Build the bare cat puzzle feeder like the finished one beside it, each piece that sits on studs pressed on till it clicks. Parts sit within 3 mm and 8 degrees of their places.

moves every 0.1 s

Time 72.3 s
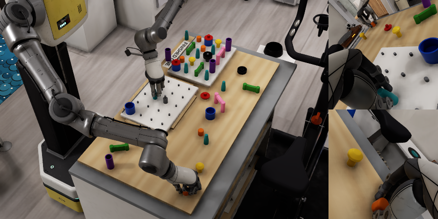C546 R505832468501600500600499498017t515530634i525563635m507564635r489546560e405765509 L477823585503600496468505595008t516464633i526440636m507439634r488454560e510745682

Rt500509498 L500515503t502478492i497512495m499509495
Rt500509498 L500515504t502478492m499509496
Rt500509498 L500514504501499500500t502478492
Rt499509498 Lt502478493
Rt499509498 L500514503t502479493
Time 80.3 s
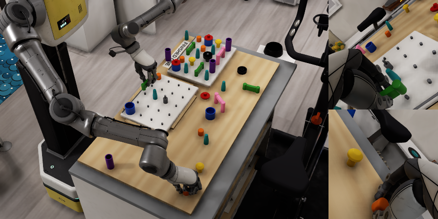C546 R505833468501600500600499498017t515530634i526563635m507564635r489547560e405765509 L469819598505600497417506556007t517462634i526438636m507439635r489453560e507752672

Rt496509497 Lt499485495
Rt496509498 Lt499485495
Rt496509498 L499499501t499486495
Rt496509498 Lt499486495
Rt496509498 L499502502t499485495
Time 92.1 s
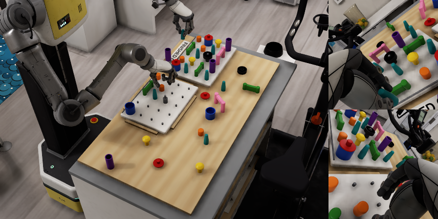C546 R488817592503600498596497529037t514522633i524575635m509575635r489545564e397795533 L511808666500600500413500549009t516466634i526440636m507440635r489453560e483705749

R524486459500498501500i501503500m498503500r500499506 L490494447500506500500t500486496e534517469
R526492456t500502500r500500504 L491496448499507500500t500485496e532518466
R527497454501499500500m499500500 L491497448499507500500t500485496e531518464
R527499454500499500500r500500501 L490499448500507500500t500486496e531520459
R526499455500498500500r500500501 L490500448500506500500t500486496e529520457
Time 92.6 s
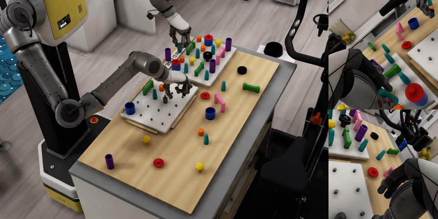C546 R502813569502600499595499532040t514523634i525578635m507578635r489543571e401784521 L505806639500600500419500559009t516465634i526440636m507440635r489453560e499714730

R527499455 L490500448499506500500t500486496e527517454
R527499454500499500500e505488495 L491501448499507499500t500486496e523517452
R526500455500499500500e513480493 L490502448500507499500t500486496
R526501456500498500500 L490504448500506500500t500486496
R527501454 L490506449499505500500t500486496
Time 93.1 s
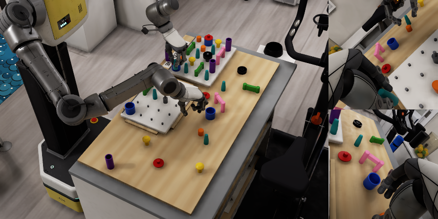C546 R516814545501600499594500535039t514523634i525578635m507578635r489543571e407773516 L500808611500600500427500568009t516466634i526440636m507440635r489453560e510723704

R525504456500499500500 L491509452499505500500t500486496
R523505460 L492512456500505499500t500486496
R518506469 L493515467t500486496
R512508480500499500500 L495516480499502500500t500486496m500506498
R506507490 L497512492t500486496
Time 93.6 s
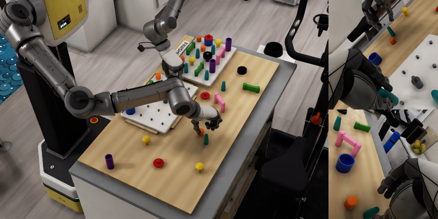C546 R527817525500600500593500537039t514523634i525578635m507578635r489543571e416764518 L496815591500600500431500573009t516465634i526440636m507440635r489453560e512732684

Lt500486496
Lt500486496m499506497
Lt500486496
Lt500486496
Lt500486495
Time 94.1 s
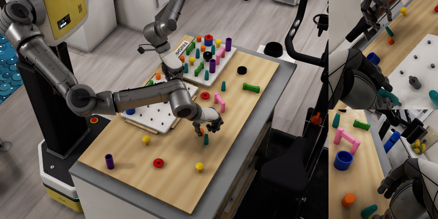C546 R527818524500600500593500537039t514523634i525578635m507578635r489543571e417764518 L496816591500600500432500573009t516465634i526440636m506441636r489453560e512733684

Lt500486495
R499499502 L499500501t500486495
Lt500486496
Lt499486496
Lt499486496
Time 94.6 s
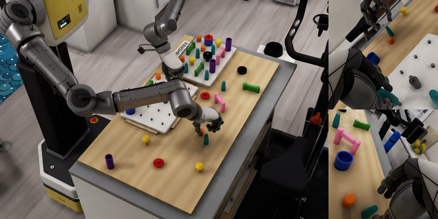C546 R527818525500600500593500537039t514523634i525578635m507578635r489543571e417764518 L496817591500600500432500573009t516466634i526441636m506441636r489453560e512733684

Lt499486496
R498501500t500501500i500499500m500498500 L499500501500500499500t499486496
R499510500t501504500i500496500m500495500 L498504502498500497500t499486496
R499518501 L497508502495500496500t499486496
R499520501t501504500i500496500m500495500 L497509501496500497500t499486496
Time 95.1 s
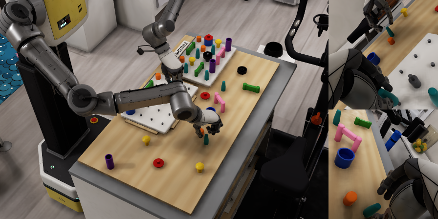C546 R527822525500600500593500537033t515526634i525575635m507574635r489543571e417766520 L496818591503600496432505573009t516466634i526441636m506441636r489453560e511736686

R498517500t500503500i500496500m500495500 L498507501t499486496
R498511500t500503500i500496500m500495500 L498506500t499486496
R498506500t500503500i500496500m500495500 L499506500t499486496
Rt500503500i500496500m500495500 L499505500t499486496
Rt500503500i500496500m500495500 L499504501t499486496
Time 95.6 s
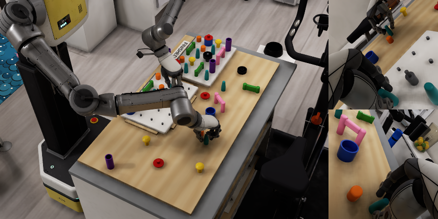C546 R527828525500600500593500537022t515530634i525569635m507567635r489543571e418768522 L495822591504600495432506573009t516466634i526441636m506441636r489453560e511739686

Rt501503500i500496500m500495500 L499502501t499486496
Rt501504500i500495500m500495500 Lt499486496
Ri500495500m500495500 L499500500t499486496
Rt500501500i500495500m500497500 Lt499486496
Rt500499500i500495500m500500499 Lt499486496
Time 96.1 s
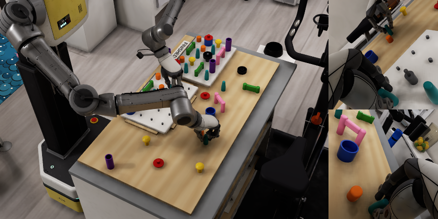C546 R527828525500600500593500537013t516533634i525562635m507561636r489543571e418768522 L495823591504600495432506573009t516466634i526441636m506441635r489453560e511740686

Ri500495500 Lt499486496
Ri500495500 Lt498486496
Rt501505499i500499499m500497499 Lt498486496
Rt501510498i499498499m499495499r500500497 Lt499483495i498511496m500507497
Rt501509498i499499499m499496499 L499502501t499478493i497513495m500509496
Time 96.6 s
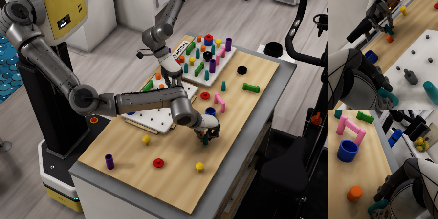C546 R527828525500600500593500537011t516533634i526559636m507560635r489543571e418768522 L495823591504600495432506573009t516465634i526441636m506441636r489453560e511740686

Rt501508498i499497499r500500497 L499504501t499478492
Rt501509498i499496498r500500497 L499508501t499477492i497514494m499510495
Rt501510498i499495498m500496498r500500497 L499511502t499477492
Rt500510498r500500497 L499514502t502477492i497513495m499512494
R500500500t500510497i499494498m500495498r500501497 L500515502t502477492
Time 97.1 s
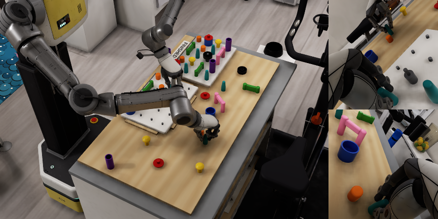C546 R527828525500600500593500537010t516534634i525560635m506560635r489544566e418768522 L495824591504600494432507573007t516464634i527442636m506441635r489453560e511740686

Rt500510497r500501497 L500515502t502477492
Rt500510497r500501497 Lt502477492i496512495
Rt500510498r500501497 Lt502477492
Rt500510497 Lt502478492
R500498500t500510497r500501499 L500512502t501484495i497509497m500508496
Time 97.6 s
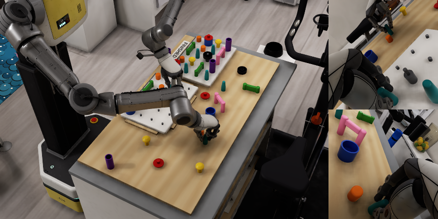C546 R527828525500600500593500537010t516534634i525559635m507560635r489545561e418767522 L495824591504600494432507573007t516465633i527441636m506441635r489453560e511741686

R496490502t500510497i499495498r500501499 L499506501t500495499i499502499m500502499
R490481505t500510497 L499499500t500500501i500499500m500499500
R477476511500500499500t500510497 L499498500t500501500
R465477517500499499500t500511497i499494498m500494497 L499497500i500499500m500499500
R455483522500499499500t500513497m500493497 L499488500t500500499i500499500m500498500
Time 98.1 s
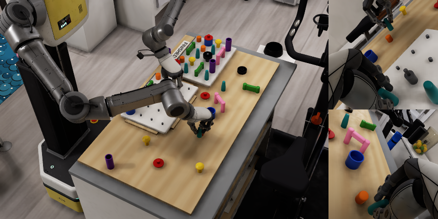C546 R519820529501600499593499537010t516534634i525559635m507560635r489546560e408770515 L496823591504600495432506573012t516468634i527440636m506440635r489453560e511740686

R450488525500498499500t500514496i499493498 L501478499t500502500i500497500m500496500
R448494526t500514496 L507474494t499507500i500491500m500491500r500502503
R448497526500498500500t500514496 L515478488t498509500i499487499m500488500r500501505
R449500526500498500500t500514496i498493497m499492496 L527485479501499501500t498510500i499486500m500487500r500501506
R448501526501498500500t500514496 L537492473502499501500t498511500i499487500m500488500r500501506
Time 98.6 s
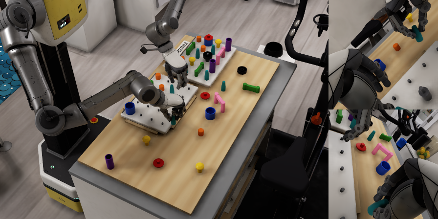C546 R493816543504600498592497540009t516534634i526559635m507560635r489546560e386779508 L502813586504600496431506572033t514476634i526427635m506427635r489454565e512732683

R448501526501498500500t500514496 L542496468502499501500t498511500i500488500m500488500r500501505
R448501526500498500500t500514496 L544498467501499501500t498511500i500489500m500489500r500502504
R450501525500498499500t500514496 L545501467501499501500t498509500i500490500m500490500
R454501524t500514496 L544505468501499501500t499505500
R464500519t500514496 L539512471t500501500
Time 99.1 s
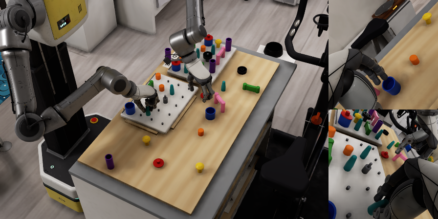C546 R468816557506600498591495542009t516534634i526559635m507560635r489546560e366786509 L525813568501600500430501572065t512491634i526410636m506410635r489457571e512730668

R475500514500499501500t500514496 L532517477500500500500t500499500
R487501508t500514496 L521521486500500500500t500498500
Rt500514496 L510520494
Rt499510497i499496498m499494497 L503512499
Rt499510497 L500504501
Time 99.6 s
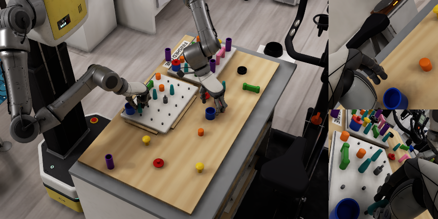C546 R462816561505600498590496543009t516534634i526559635m507560635r489546560e362788509 L535822560500600501430499571064t512490634i526409635m506409635r489457571e509737658

Rt499510497
Rt499510498i499495499
Rt499510498
Rt499510497
R500502501t499510497 L499504501t501496500i500504500m500504500
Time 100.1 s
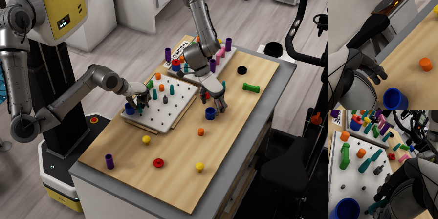C546 R462816561505600498590496543009t516534635i526559636m506559635r489546560e362788509 L535822560500600500430500571064t512490634i526409635m506409635r489457571e509737658

R500507501t499510497 L498511501t501495500i500505500m500505500
R500510501t499510497 L498516501t501495500i500505500
R500509501t499510497 L499516501t501496500i500505500m500505500
R499507501t499510497 L499512501t501496500i500505500m500505500
R499506501t499510497 L499507501t501496500i500505500m500505500
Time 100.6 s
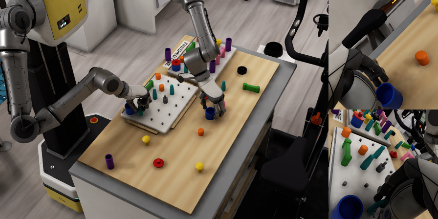C546 R462821560505600498590496543009t516534634i526559636m506559635r489546560e361789511 L534829560500600500430500571050t513483634i526417636m506417635r489457571e508741657

R499505501t499510497 Lt501496500i500505500m500505500
R499507501t499511497 L499500501t501496500i500505500m500505500
R499507501t499512497i498495498 L499500501t501496500i500505500m500505500
Rt499514496i498494497m500493497 Lt501496500i500505500m500505500
Rt499514496 Lt501496500i500506500m500505500
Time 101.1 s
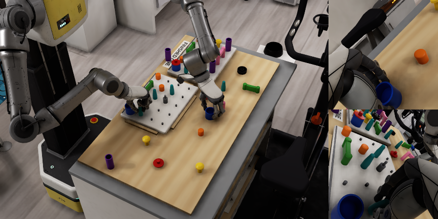C546 R462821560506600498590495543009t516534634i525558635m506559634r489546560e361789511 L534830560500600500430500571038t514478634i526424636m506424635r489457571e507742657

Rt499514496i499494498 Lt500499500i500501500m501500500
R498506502t499514496 Lt500493499i499502499m500501499r500500499
Rt499514496 Lt501487497i499504498m500504498r500500497
Rt499514496 Lt501485497i499507498m500506498
Rt499514496 Lt501487497r500500497
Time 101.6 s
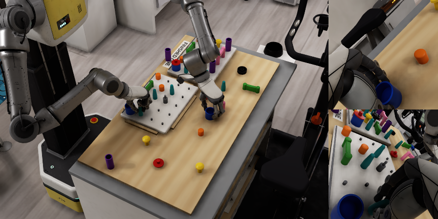C546 R462821560506600498590495543009t516534634i525558635m506559634r489546560e361790511 L534830560500600500430500571035t514476634i526424635m507425635r489457568e507742657

Rt499514496 Lt501487497i499509498m500507498r500500497
R498502502t499514496 Lt501487497r500500497
R498494502t498514496 Lt501487498r500499497
R499492501t498514496 Lt501486498i499508499r500499497
Rt498512497i499495498m500494497 Lt501486498r500499497
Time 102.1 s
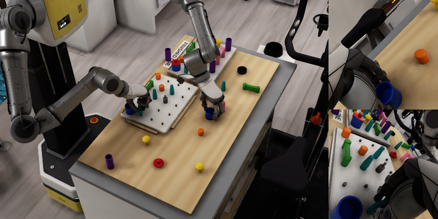C546 R462820561505600498590496543009t516534634i526559635m506559635r489546560e361789510 L534830560500600500430500571035t514476634i526425635m507426635r489456563e507742657

Rt498510498i499496498m500495498 Lt501486497r500499497
Rt498510497 Lt501486497
R499499501t498510497 Lt501486497r500499499
R499500502499500499500t498510497 Lt501486497r500498499
R499502503497500499500t498510498 Lt501486497
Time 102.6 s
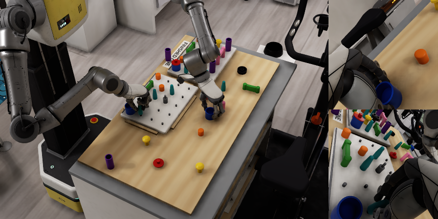C546 R462820561506600497590496543010t516534634i526559635m507559635r489546560e361789511 L534830560500600500430500571035t514476634i526425636m507426635r489454560e508742657

R499504503497500499500t498510498 Lt501486497
R499505502t497510497 Lt501486497
R499506501t497510497 Lt501486497
R499506500t497510497 Lt501486497
R499506500t498511497i499495498m500494497 Lt501486497
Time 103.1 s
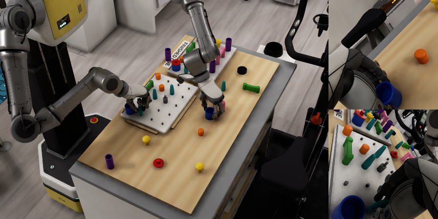C546 R462821561507600495590496543009t516534634i526559635m507559635r489546560e361790512 L534830560500600500430500571035t514476634i526425636m507426635r489453560e507742657

Rt498513496i498494498 Lt501486497
Rt498514496i498493498m500493497 Lt501486497
Rt498514496 Lt501486497
Rt498513496 Lt501486497
R498501500t498513496 Lt501486497
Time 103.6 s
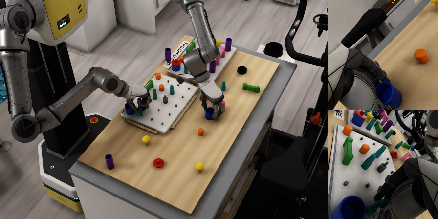C546 R462821561507600495590496543009t516534634i525559635m507560635r489546560e361790512 L534830560500600500430500571035t514476634i526425636m507426635r489453560e507742657

R498494500t498513496 Lt501486497m500506499
R499492500t498513496 Lt501486497
Rt497511497i499494498m499493497 Lt501486497
Rt497509497i499495498m499494497 Lt501486497
Rt497509497 Lt501486497
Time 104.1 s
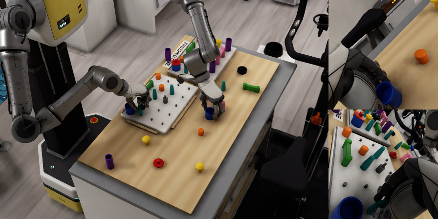C546 R462819561506600495590496543010t516533634i526559635m507559635r489546560e362790511 L534830560500600500430500571035t514476634i526425636m507426635r489453560e508742657

Rt497510497 Lt501486497
R500500500t497510498 Lt501486497
R500502500t497510498i499496499m500495498 Lt501486497
R500504500t497510498 Lt501486497
R500506501t497511497 Lt501486497
